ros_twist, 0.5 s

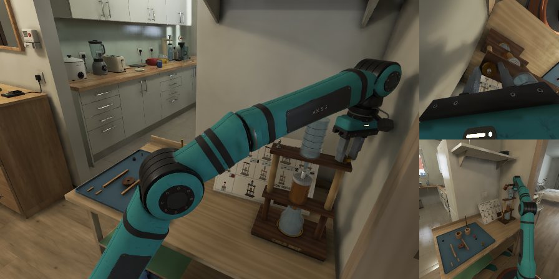R 350 -740 361, 0 0 -100, -29 96 0, 38. Base. Camera -217 -338 676, 90 -1 -44, 1 -100 4

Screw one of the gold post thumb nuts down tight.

twist: {linear: {x: -0.001, y: 0.000, z: 0.000}, angular: {x: 0.00, y: 0.00, z: 0.02}}
gripper: {position: 0.019}
cmd_vel: {linear: {x: 0.000, y: 0.000}, angular: {z: 0.000}}
